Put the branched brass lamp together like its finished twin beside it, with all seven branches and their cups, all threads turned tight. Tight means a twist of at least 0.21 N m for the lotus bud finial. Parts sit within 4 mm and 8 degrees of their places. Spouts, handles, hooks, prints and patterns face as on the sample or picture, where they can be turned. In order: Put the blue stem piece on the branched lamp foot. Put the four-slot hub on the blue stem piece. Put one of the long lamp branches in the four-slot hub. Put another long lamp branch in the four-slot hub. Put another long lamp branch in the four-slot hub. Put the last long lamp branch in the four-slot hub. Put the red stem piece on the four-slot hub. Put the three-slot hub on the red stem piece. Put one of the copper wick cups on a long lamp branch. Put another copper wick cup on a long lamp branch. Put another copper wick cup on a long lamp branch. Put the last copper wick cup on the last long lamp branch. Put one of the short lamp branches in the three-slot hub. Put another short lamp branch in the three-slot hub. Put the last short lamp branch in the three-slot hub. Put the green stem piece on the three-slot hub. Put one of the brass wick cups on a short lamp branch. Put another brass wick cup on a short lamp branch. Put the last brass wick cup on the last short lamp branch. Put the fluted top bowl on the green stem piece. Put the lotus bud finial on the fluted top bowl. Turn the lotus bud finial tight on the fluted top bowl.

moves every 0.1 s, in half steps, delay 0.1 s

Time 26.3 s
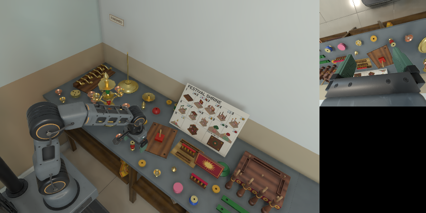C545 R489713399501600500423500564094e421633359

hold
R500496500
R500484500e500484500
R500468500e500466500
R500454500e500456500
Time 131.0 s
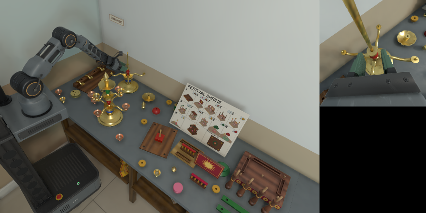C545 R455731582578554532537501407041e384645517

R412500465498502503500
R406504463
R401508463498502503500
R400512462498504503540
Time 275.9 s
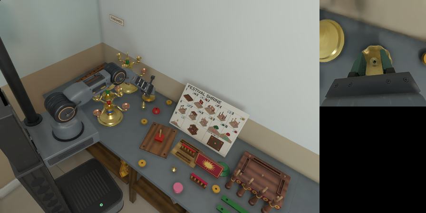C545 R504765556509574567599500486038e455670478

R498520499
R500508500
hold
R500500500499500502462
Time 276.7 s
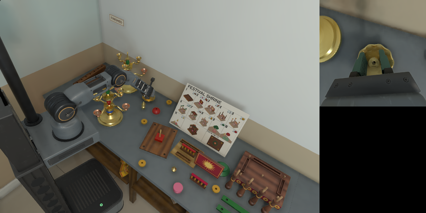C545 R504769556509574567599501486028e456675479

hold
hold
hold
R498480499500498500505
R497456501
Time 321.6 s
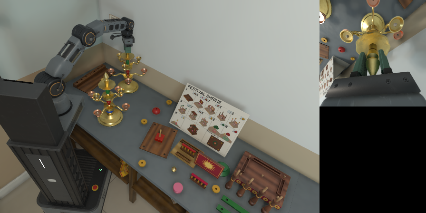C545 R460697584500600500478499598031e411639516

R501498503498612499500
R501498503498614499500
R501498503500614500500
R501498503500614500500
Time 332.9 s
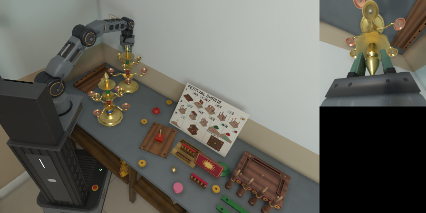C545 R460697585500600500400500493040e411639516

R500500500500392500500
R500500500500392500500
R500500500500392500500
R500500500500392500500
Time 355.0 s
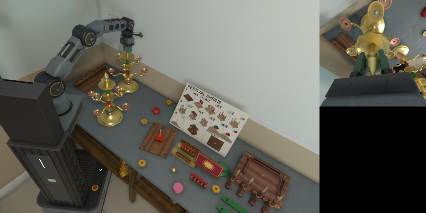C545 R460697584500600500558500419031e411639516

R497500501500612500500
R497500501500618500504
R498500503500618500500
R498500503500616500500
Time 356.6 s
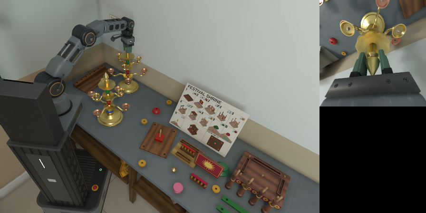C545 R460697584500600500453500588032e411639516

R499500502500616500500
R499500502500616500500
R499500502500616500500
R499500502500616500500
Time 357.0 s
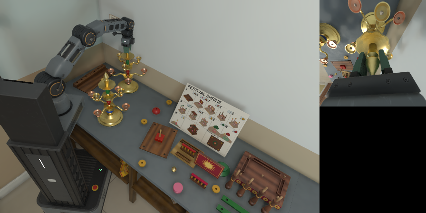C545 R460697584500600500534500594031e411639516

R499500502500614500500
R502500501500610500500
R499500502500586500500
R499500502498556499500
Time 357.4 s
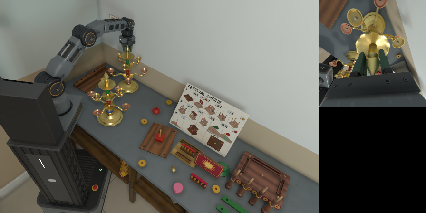C545 R460697585500600501591500542032e411639516

R500500500498530499500
R501500498500516500500
hold
R501500498500504500500
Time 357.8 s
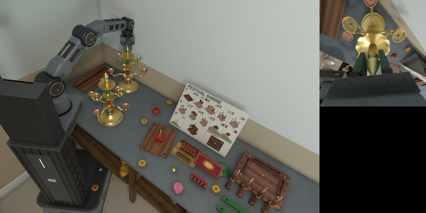C545 R460697585500600500597500524031e411640516

R500500500500502500504
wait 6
R501500498
hold
R501500498500502500500
hold
hold
R501500498500522500500
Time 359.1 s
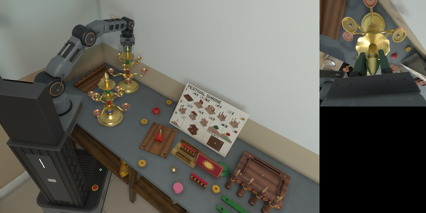C545 R460697585500600500597500523031e411640516

R501500498500540500500
R500500500500548500500
R500500500500548500500
R500500500500546500500
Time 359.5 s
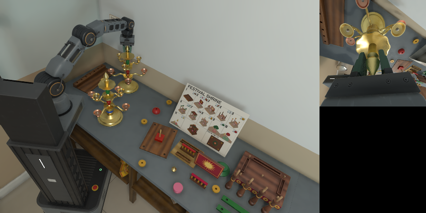C545 R460697585500600500600500496032e411640516

R500500500500540500500
R500500500500528500500
R500500500500516500500
R500500500500508500500
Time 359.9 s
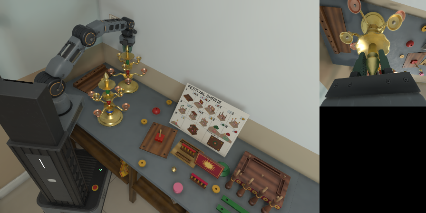C545 R460697584500600500596500473032e411639516

hold
hold
R500500500500504500500
R500500500500506500500
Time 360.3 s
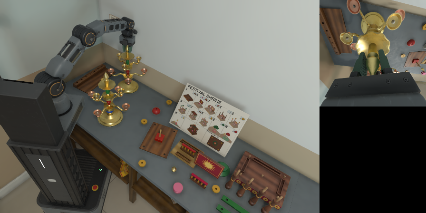C545 R460697584500600500596500471031e411639516

R500500500500506500500
hold
hold
R500500500500504500500
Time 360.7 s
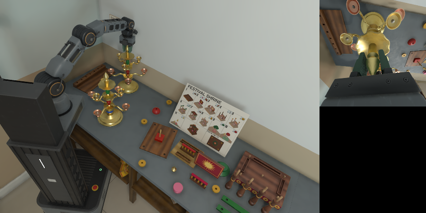C545 R460697585500600500595500469031e411639516

R500500500500508500500
hold
hold
R500500500500502500513
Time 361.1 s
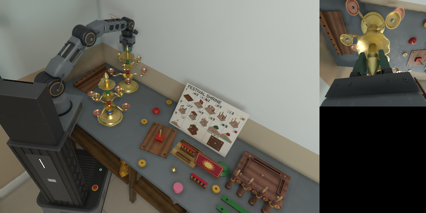C545 R460697585500600500594500466031e411639516

hold
hold
hold
hold
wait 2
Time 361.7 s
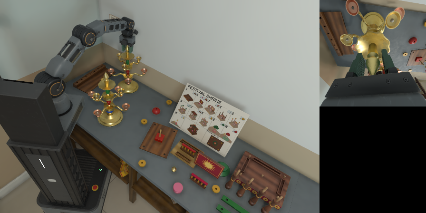C545 R460697585500600500594500465044e411639516

hold
R500480500
R500460500
R500448500
R500448500
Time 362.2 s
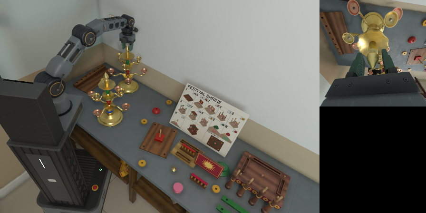C545 R460693585500600501594500465044e411639516

R500448500
R496450495
R484456480
R470460460
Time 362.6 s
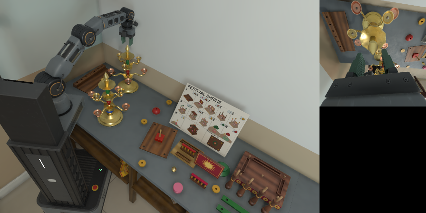C545 R460681584500600501594500465044e411639515

R455470438
R445484426
R444498423
R449504431
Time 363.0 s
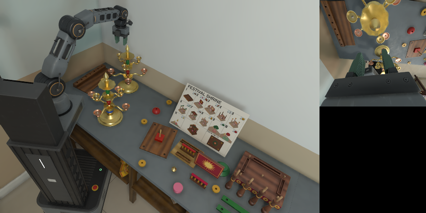C545 R450676570500600501594500465044e402623504

R463506447
R476504466
R488502484
R496502495
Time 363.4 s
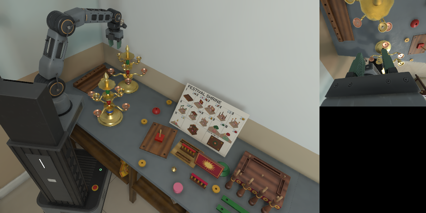C545 R443677560500600501594500465044e394614493

hold
hold
R507496508500492500500
R515496518500482500500
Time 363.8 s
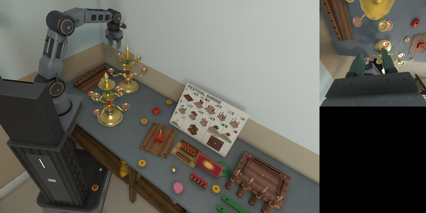C545 R443677560500600501594500466044e394614492

R524496527498472499500
R530494533500466500500
R531494538500462500500
R533496539500462500500
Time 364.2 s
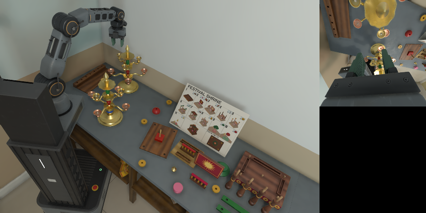C545 R448675566500600500599500487044e398618497

R530498540500462500500
R529500539502462501500
R526502535502462501500
R524506534501462498500
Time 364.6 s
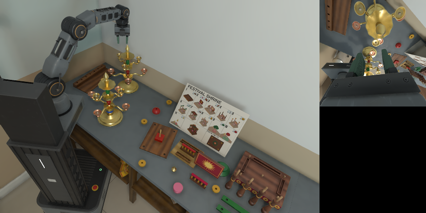C545 R454675574500600500599500512044e404625505

R523510533499462497500
R519516531498462499500
R516520525500464500500
R512520520502466501500
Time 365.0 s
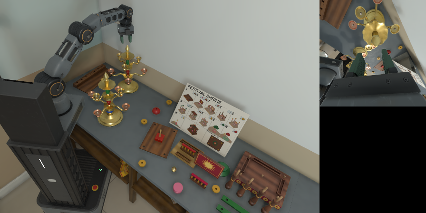C545 R459677581500600499591500542044e409634513

R508514514502474501500
R506512510500484500500
R502508505500492500500
R499502502
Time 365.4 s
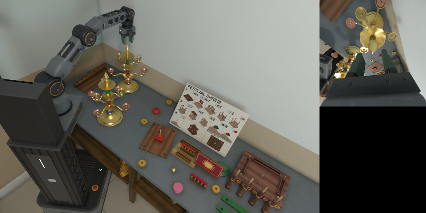C545 R460680584500600500583500556044e411639516

hold
hold
hold
R500522500
R500544500
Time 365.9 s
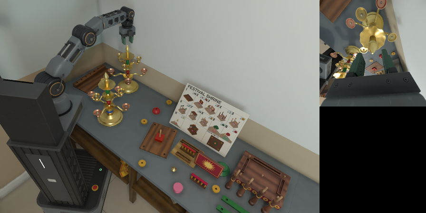C545 R460681584500600500582500557044e411639516

R500558500
R500560500
R498552499
R500538500
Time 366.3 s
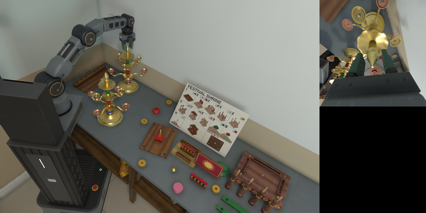C545 R460693584500600500582500557044e411639516

R500518500
hold
hold
R500500500501500498460
R500500500501500498460
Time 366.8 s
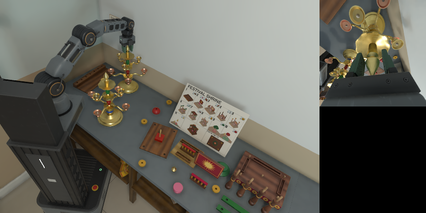C545 R460697584500600500582500557044e411639516

R500500500500500500460
hold
R500502500500500500462
hold
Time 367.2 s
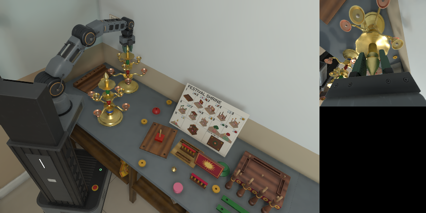C545 R460697584500600500582500557032e411639516

hold
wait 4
R500500500500530500500
R500500500500558500500
R500500500500572500500
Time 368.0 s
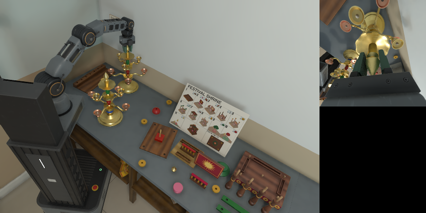C545 R460697584500600500586499551032e411639516

R500500500500572500500
R500500500500560500500
R500500500500546500500
R500500500500532500500
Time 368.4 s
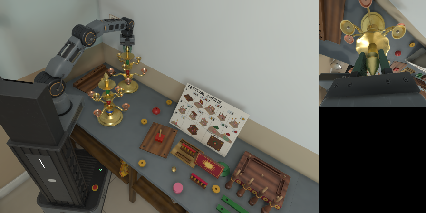C545 R460697584500600500599500511031e411639516

R500502500500520500500
hold
hold
R500502500500502500513
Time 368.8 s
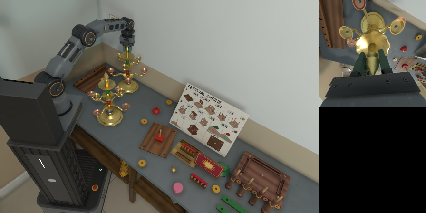C545 R460697584500600500600500492031e411639516

hold
hold
hold
hold
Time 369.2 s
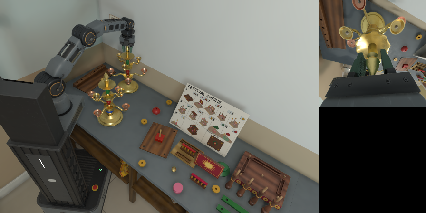C545 R460697584500600500600500491040e411639516

hold
R500480500
R500458500
R500446500
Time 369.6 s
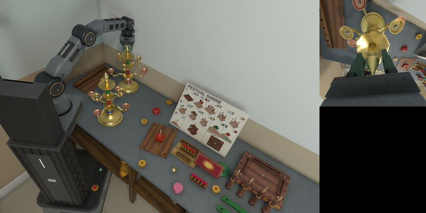C545 R460694584500600500600500491044e411639516

R500446500
R501450498
R502454492
R509460471
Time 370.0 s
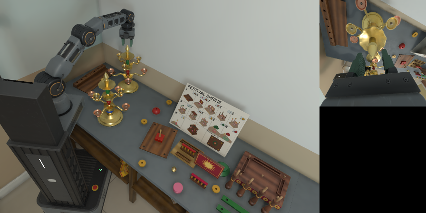C545 R460683584500600500600500491044e411638515

R519464449
R528470426
R532478410
R536488403
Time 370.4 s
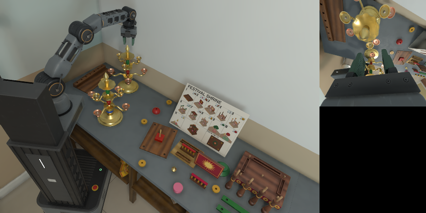C545 R464677574500600501600500491044e411632509

R538498404
R538506411500500500500
R536508419
R529506440
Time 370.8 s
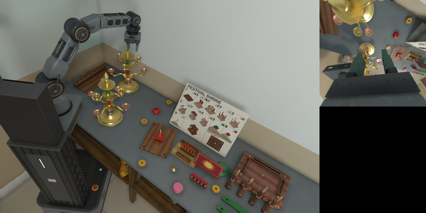C545 R473676552500600501600500491044e410623497

R520506461
R510502483
R501500494
hold
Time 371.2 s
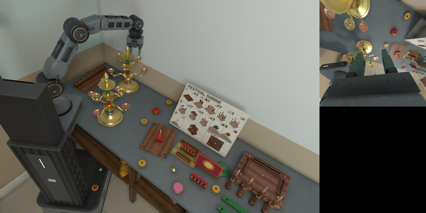C545 R477677545500600501600500491044e410621493

hold
hold
hold
hold
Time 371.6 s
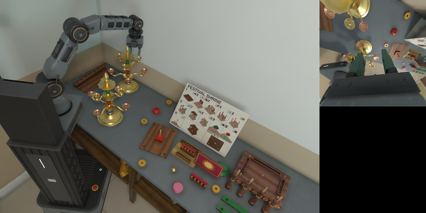C545 R477677545501600501600500491044e410621493

hold
hold
hold
hold
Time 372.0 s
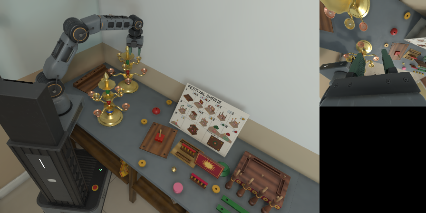C545 R476677545501600501600500491044e410621493

done
